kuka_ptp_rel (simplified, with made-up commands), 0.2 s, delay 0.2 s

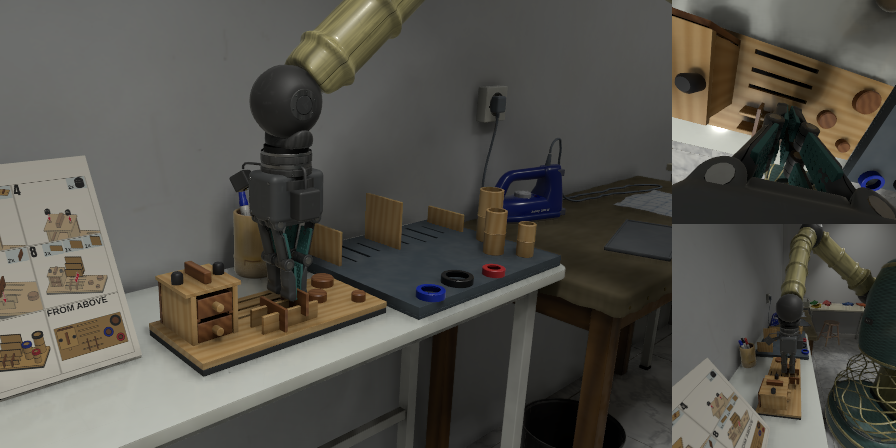R joints 125 -4 51 100 -52 -50 84, 614 215 62, -1 0 -100, -11 -99 0, 3. Torso joints 411. Camera 21 766 377, 65 -71 -28, -73 -68 2

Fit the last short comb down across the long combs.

PTP_REL {A1 0.19, A2 -0.12, A3 0.02, A4 0.30, A5 0.04, A6 0.20, A7 0.26}
GRIP(0.0)
